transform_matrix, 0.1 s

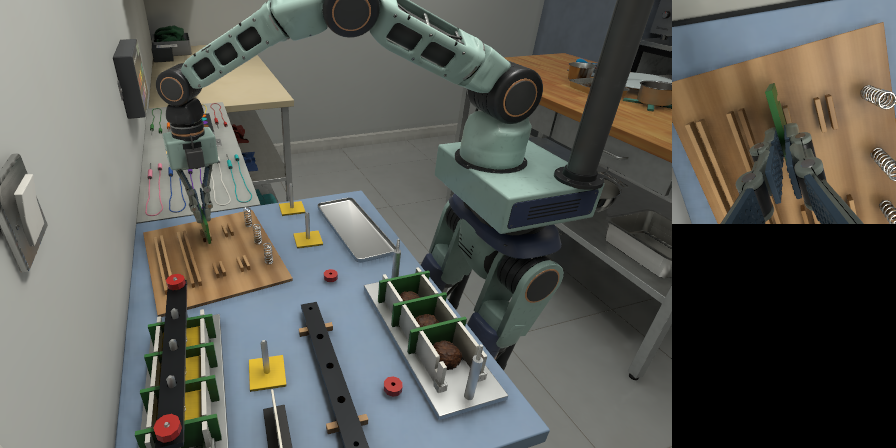R 640 -151 74, 0 0 -100, -99 -13 0, 5. Base. Camera 615 760 586, -25 -81 -53, -96 30 1
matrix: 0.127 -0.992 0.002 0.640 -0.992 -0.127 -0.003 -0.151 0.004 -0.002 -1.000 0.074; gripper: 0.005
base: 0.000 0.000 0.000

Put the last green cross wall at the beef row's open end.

matrix: 0.161 -0.987 0.003 0.631 -0.987 -0.161 -0.003 -0.139 0.004 -0.002 -1.000 0.099; gripper: 0.000
